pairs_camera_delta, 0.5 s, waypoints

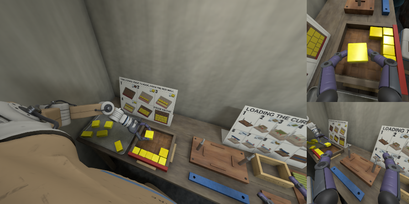R 419 290 374, -30 -57 76, 95 -21 22, 126, tips 0 -74 146, 0 74 147. L -31 204 707, 74 56 37, -18 70 -69, 45, tips 0 30 146, 0 -32 146. Base. Head 33 45. Camera 729, 0 -71 -71

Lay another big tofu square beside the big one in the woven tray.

R: position x=+1 y=+0 z=+0 rotation rx=+0.1 ry=+0.0 rz=+0.0 | L: position x=+46 y=+57 z=-2 rotation rx=-0.1 ry=+7.0 rz=+7.6 grip=-15 thumb thumb_x=+0 thumb_y=-10 thumb_z=-2 index index_x=+0 index_y=+14 index_z=-3 | base forward=+0 left=+0 turn_left=+0.0
